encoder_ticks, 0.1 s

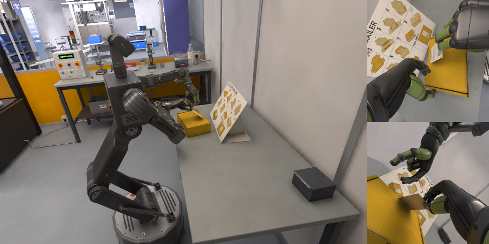R joints 37 -5 -85 101 -55 -110 57, 429 65 938, 70 -37 -61, 68 7 73, 0, tips 15 42 124, 23 54 124, 7 52 125, -10 43 56, -22 42 51. L joints 62 43 -56 100 77 -84 -12, 481 171 933, -11 20 -97, -48 85 23, 50, tips 15 -14 124, 24 -79 126, 6 -80 125, -10 -40 66, -21 -39 60. Torso joints 415. Base. Camera -82 -1120 1530, 31 82 -47, 92 -39 -8
2468,1993,1085,3193,1422,799,2694,0,15,42,124,23,54,124,7,52,125,-10,43,56,-22,42,51,2756,2535,1413,3182,2920,1096,1912,50,15,-14,124,24,-79,126,6,-80,125,-10,-40,66,-21,-39,60,415,0,0,2048

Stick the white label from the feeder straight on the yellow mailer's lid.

2444,1996,1064,3186,1404,794,2714,0,15,50,121,22,49,123,6,47,122,-10,43,56,-21,41,51,2751,2513,1401,3181,2900,1103,1930,50,15,-14,124,24,-79,126,6,-80,125,-10,-40,67,-21,-39,60,415,0,0,2048
